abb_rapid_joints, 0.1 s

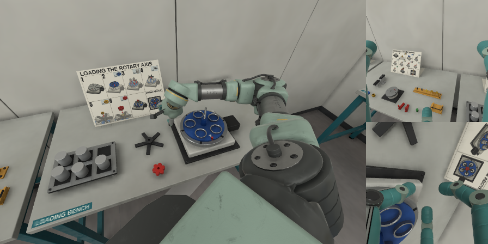R joints 52 67 -63 117 -164 94 -119, 508 -405 160, 48 -20 -85, 65 -58 50, 39, tips 0 -27 147, 24 14 146, -24 14 147. L joints 27 96 18 136 -134 65 -26, 441 372 634, 99 -10 -7, -6 -90 43, 142, tips 0 82 147, 71 -41 147, -71 -41 147. Torso joints 438. Base. Head -46 46. Camera 80 -55 675, 48 -50 -72, -72 -70 0
T_ROB_R: MoveAbsJ [52.5,67.2,-62.6,117.5,-164.0,94.2,-119.0], vmax, fine, tool0;
T_ROB_R: g_MoveTo 38.6;
T_ROB_R: Set_thumb [0.0,-27.0,146.7];
T_ROB_R: Set_index [23.8,13.8,146.4];
T_ROB_R: Set_middle [-23.7,13.6,146.9];
T_ROB_L: MoveAbsJ [27.0,96.3,18.0,136.4,-134.3,65.2,-26.0], vmax, fine, tool0;
T_ROB_L: g_MoveTo 142.1;
T_ROB_L: Set_thumb [0.0,82.0,146.6];
T_ROB_L: Set_index [71.1,-41.0,146.5];
T_ROB_L: Set_middle [-71.1,-41.0,146.5];
Set_torso [437.8];
Set_base [0.0,0.0,0.0];
Set_head [-45.8,45.8];

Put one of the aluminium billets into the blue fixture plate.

T_ROB_R: MoveAbsJ [52.3,67.3,-62.5,117.4,-163.9,94.0,-119.0], vmax, fine, tool0;
T_ROB_R: g_MoveTo 39.1;
T_ROB_R: Set_thumb [0.0,-27.7,146.7];
T_ROB_R: Set_index [23.8,13.9,146.3];
T_ROB_R: Set_middle [-23.9,14.0,146.9];
T_ROB_L: MoveAbsJ [26.8,96.7,18.2,136.6,-134.4,65.0,-25.5], vmax, fine, tool0;
Set_base [27.8,45.4,-3.8];
Set_head [-45.7,45.8];
